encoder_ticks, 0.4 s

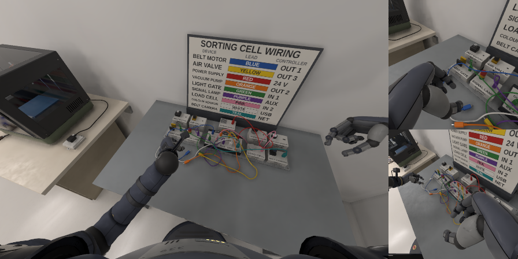R joints -10 135 -40 101 17 68 122, 341 -411 1160, -41 64 -66, 91 35 -22, 16, tips 15 25 124, 15 69 125, 6 43 74, -10 40 66, -22 39 59. L joints 7 14 -40 120 -22 -83 98, 489 70 941, 42 -42 -80, -71 -71 0, 16, tips 14 -25 125, 15 -68 126, 6 -43 74, -10 -40 66, -21 -39 59. Torso joints 790. Base. Head 0 50. Camera 127 0 1496, 64 0 -77, 0 -100 0
1935,3580,1590,3195,2242,2819,3441,16,15,25,124,15,69,125,6,43,74,-10,40,66,-22,39,59,2130,2210,1591,3418,1799,1105,3166,16,14,-25,125,15,-68,126,6,-43,74,-10,-40,66,-21,-39,59,790,0,0,2048,2048,2622

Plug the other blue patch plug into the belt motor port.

1935,3580,1590,3195,2242,2819,3441,16,15,25,124,15,69,125,6,43,74,-10,40,66,-21,39,59,2102,2203,1588,3336,1772,1191,3210,15,15,-25,125,15,-68,126,6,-43,73,-10,-41,66,-21,-39,59,790,0,0,2048,2048,2622
